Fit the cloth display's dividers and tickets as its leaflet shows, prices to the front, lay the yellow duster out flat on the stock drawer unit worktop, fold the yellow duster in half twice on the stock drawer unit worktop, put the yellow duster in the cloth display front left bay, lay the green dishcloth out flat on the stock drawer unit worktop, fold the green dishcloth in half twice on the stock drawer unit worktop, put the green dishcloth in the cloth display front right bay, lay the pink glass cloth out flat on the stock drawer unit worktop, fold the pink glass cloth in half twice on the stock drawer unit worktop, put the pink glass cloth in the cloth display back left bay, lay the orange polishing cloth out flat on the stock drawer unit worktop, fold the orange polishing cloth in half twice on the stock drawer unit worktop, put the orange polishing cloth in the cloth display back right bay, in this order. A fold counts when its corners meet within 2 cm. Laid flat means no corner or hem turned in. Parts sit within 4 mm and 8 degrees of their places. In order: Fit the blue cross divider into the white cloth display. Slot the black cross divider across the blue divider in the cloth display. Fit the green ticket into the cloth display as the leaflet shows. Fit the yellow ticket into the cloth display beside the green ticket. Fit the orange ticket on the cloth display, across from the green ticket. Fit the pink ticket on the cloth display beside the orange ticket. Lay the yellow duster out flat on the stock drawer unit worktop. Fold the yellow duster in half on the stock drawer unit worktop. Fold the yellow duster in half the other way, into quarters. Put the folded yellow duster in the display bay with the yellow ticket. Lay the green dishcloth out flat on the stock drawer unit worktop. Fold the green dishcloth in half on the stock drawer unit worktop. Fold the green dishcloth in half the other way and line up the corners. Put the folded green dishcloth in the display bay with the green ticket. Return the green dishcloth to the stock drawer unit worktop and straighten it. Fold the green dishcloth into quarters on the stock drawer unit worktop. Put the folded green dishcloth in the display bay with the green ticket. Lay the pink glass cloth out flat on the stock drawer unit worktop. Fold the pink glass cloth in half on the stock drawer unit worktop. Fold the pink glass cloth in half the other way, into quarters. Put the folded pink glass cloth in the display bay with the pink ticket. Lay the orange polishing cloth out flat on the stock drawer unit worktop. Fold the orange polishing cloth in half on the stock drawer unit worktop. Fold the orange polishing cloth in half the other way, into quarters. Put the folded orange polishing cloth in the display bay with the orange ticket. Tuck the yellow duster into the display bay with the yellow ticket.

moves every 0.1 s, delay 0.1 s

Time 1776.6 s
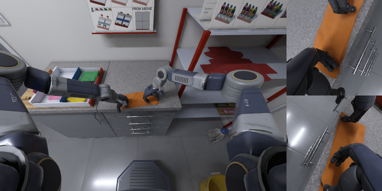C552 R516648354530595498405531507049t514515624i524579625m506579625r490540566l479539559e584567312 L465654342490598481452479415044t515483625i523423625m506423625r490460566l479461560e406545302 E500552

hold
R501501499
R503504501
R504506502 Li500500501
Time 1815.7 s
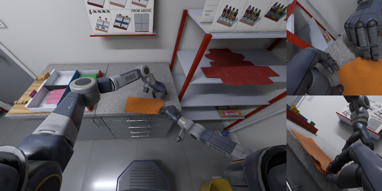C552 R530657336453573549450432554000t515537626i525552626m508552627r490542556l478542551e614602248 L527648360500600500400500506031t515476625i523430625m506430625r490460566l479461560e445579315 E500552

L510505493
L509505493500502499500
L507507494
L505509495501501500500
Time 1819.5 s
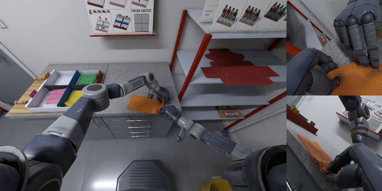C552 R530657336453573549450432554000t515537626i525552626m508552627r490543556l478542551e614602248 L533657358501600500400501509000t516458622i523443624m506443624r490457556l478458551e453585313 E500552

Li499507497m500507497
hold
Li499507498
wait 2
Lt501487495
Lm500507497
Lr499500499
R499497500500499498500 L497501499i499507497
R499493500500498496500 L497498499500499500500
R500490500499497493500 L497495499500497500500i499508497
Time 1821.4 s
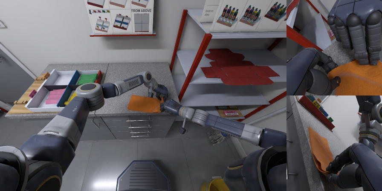C552 R532652341472587541421455542000t516537626i525551626m508552627r490543556l478542551e621582267 L532654362504600500400504492000t516458622i523443625m506444624r489457556l478458551e447584313 E500552

R501498505502493490500 L499499505500495499500
R501499505502493489500 L499499505500495500500
R500500505502494489500 L499499504500495500500
R500500504502495491500 L499499504501496500500
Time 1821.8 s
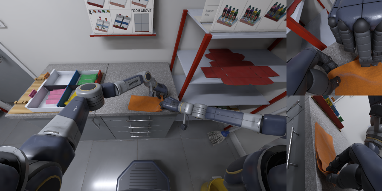C552 R533652343482589542411467532000t516537626i525551626m508551627r490543556l478542551e619572277 L532654365505600501401505484000t516458622i523443624m506444624r489457556l478458551e447584313 E500552

R500499502502496494500 L499499502501497500500
R500499501501498496500 L499499500
hold
hold
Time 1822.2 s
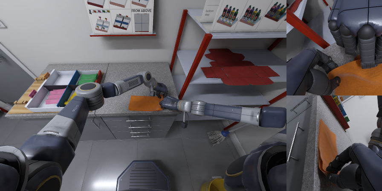C552 R534652344486590542408472528000t516537626i525551626m508551627r490543556l478542551e618568280 L532654366505600501402505482000t516458622i523443624m506444624r489457556l478458551e447584313 E500552

L499499499
hold
hold
R499500498
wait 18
Lm500507497
hold
hold
Lt501486495
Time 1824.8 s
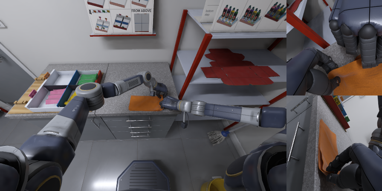C552 R534652344486590542408472528000t516537626i525551626m508551627r490543556l478542551e618569280 L532654366505600501402505482000t516458622i523443624m507444624r489457556l478458551e447584313 E500552

hold
hold
Li499509497m499508496
hold
hold
Lt501486494
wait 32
R494496499 L495496499
R489493499500499499500 L491492499500500499500
R485490499499498497500 L487488499e486494502
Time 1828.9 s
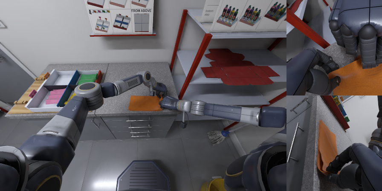C552 R532651344486590542408472528000t516537626i525551626m508551627r490543556l478542551e617569280 L530653366505600501402505482000t516457623i524443625m506445624r489457556l478458551e446584313 E500552

R483488499499499496500 L484486498500500498500e483492501
R480487499500499497500 L483486499500500498500e481494500
R480487499500498496500 L482487499500500498500
R481488499499498495500 L482487499500500498500
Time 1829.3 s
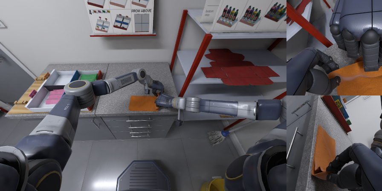C552 R524645344490591541406478526000t516537626i525551626m508551627r490543556l478542551e613563288 L523647366508600502402508482000t516457622i524443625m506445624r489457556l478458551e436581313 E500552

R480488500499498494500 L481487499501500497500
R480489499499497494500 L480489498501501497500
R480488499499497494500 L479489499500501497500
R480488499500497494500 L479489499500500497500
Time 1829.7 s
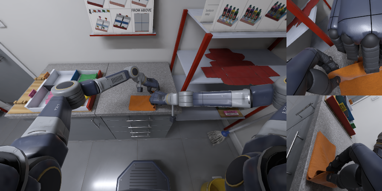C552 R517641344496592539404486523000t516537626i525551626m508551627r490543556l478542551e607557295 L516642366511599503402512482000t516457622i524443625m506445624r489457556l478458551e429581311 E500552

R480490499500497494500 L480491499500500497500
R479494499499497493500 L479495499500500496500e484503492
R478499499499496492500 L478499499501500496500
R477501499500496491500 L477501499501500496500
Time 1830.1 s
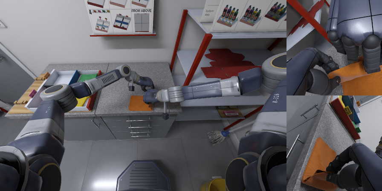C552 R508638344504592539402496518000t516537626i525551626m508551627r490543556l478542551e596547304 L507640366517599503403517482000t516457622i524443625m506445624r489457556l478458551e421582308 E500552

R477502499500496491500 L478502499501501496500
R479504499500495490500e456484514 L480504499501501495500
R480507499500495490500e460492512 L481508499500500495500
R481510499500495490500e464500511 L481510499500500495500
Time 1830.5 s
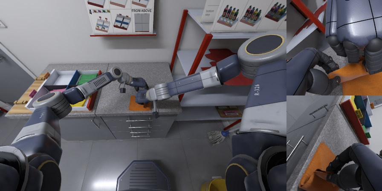C552 R498640344516591539401513510000t516537626i525551626m508551627r490543556l478542551e574538313 L498642366525597504405525483000t516457622i524443625m506445624r489457556l478458551e413589301 E500552

R482512500500495490500e469507510 L482511499501500495500
R484515498501496491500e474515509 L484513499501500496500
R486516497501496492500e480519507 L487513499501501496500
R490513498500496493500e486518505 L491511499501501497500
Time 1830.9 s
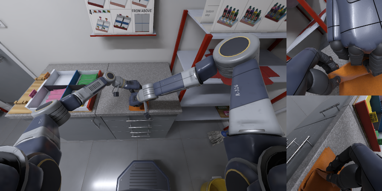C552 R491646344526587541404527504000t516537626i525551626m508551627r490543556l478542551e563544316 L491647366532595506407532484000t516457622i524443625m506445624r489457556l478458551e411595296 E500552

R494508499500497495500e491514504 L494508499500500498500
R497503498
R500501498 L500501499
hold
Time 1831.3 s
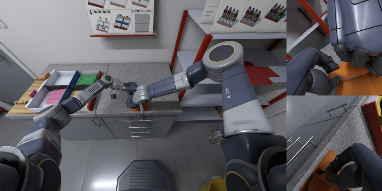C552 R490649344529586542405531501000t516537626i525551626m508551627r490543556l478542551e560548317 L489650366533594505407534484000t516457622i524443625m506445624r489457556l478458551e412597295 E500552

hold
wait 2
R501499499 L501499499
R502499499 L502498499
hold
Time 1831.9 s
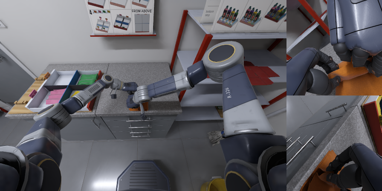C552 R490649344529586542405531501000t516537626i525551626m508551627r490543556l478542551e560548317 L489650366533594505407534484000t516457622i524443625m506445624r489457556l478458551e412597295 E500552

hold
hold
hold
R493502499e498510501 L493503498
R486505499e494520503 L486506498
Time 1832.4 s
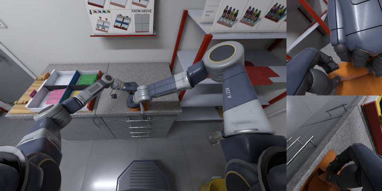C552 R490649344529586542405531502000t516537626i525551626m508551627r490543556l478542551e560547317 L489650366533594506407534484000t516457622i524443625m506445624r489457556l478458551e412597296 E500552

R483506498e490518503 L484508498
R484505499 L485507499
R490504498t501520492i497493497m497492495r500499502l500499501 L490505498t500491497i498506498m499505498r500501502l500501501
R495500499t500511496i498498498m498498497r500499504l501498505 L495499499t499502500i499500500m500498500r501502506l501501503
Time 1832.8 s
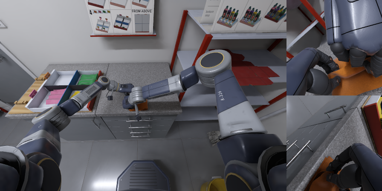C552 R482652344529586542405531501000t516537626i525552626m508552627r490543556l478542551e556555318 L482654365533594506407534484000t516457623i524443625m506445624r489458556l478458551e410599293 E500552

R497499499t499495499i500510500m499510499r500497507l500499505 L498498499t499510502i499495501m500493501l501502507
R497499499t500502498i500503499m500503499r500498507l501498507 L497498499t499510502m501494501l501502506
R497498499t500492499i500511499m500510499r500499505 L496499499t500514501i500491500m500491500r500500502
R496498499t500497500i500503500m500503500r500500502 L496499499t500505500i500497500m500497500r500500502l500500502
